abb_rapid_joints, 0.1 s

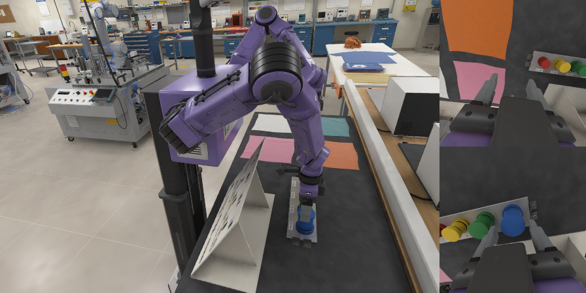R joints 129 12 29 119 -53 -38 80, 400 -118 892, 0 0 -100, -1 -100 0, 68. L joints 160 42 14 131 -43 -62 62, 386 254 1013, 0 0 -100, -1 -100 0, 64. Torso joints 797. Base. Camera 369 -780 1502, -31 81 -50, 95 31 -7
T_ROB_R: MoveAbsJ [129.2,11.7,28.9,118.7,-53.0,-38.5,80.2], vmax, fine, tool0;
T_ROB_R: g_MoveTo 68.3;
T_ROB_L: MoveAbsJ [160.1,41.6,13.6,131.1,-42.6,-61.9,61.6], vmax, fine, tool0;
T_ROB_L: g_MoveTo 63.9;
Set_torso [796.9];
Set_base [0.0,0.0,0.0];

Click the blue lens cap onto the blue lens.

T_ROB_R: MoveAbsJ [130.6,12.6,29.6,119.2,-51.3,-40.0,79.5], vmax, fine, tool0;
T_ROB_L: MoveAbsJ [160.0,41.6,13.6,131.0,-42.6,-61.9,61.6], vmax, fine, tool0;
Set_base [-0.2,0.0,0.0];
